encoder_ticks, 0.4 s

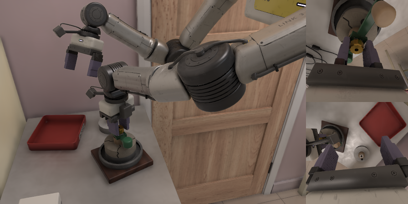R joints 24 12 5 100 29 -102 147, 565 -286 284, 37 29 -88, 61 -79 0, 94. L joints 60 -10 -96 56 -115 74 10, 483 -140 137, 0 1 -100, -87 -49 0, 31. Torso joints 669. Base. Camera 592 510 611, -28 -82 -51, -95 32 0
2321,2187,2099,3189,2381,883,3721,94,2734,1938,956,2684,741,2893,2163,31,669,0,0,2048

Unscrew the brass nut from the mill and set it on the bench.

2321,2187,2100,3190,2382,881,3722,94,2701,1940,1022,2682,685,2928,2607,23,668,0,0,2048
